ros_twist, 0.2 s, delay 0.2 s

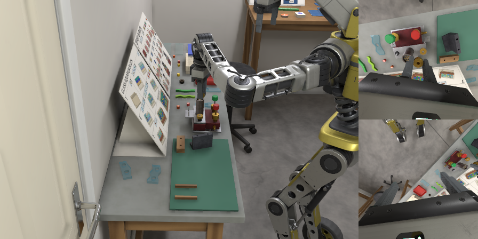R 339 36 362, 0 0 -100, 0 100 0, 110. L 420 345 155, -1 0 -100, -28 96 0, 23. Camera -366 1484 889, 53 -67 -52, -78 -62 1

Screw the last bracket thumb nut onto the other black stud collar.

right_twist: {linear: {x: 0.000, y: 0.000, z: 0.000}, angular: {x: 0.00, y: 0.00, z: 0.00}}
right_gripper: {position: 0.110}
left_twist: {linear: {x: 0.091, y: -0.107, z: -0.061}, angular: {x: 0.00, y: 0.00, z: 0.00}}
left_gripper: {position: 0.000}
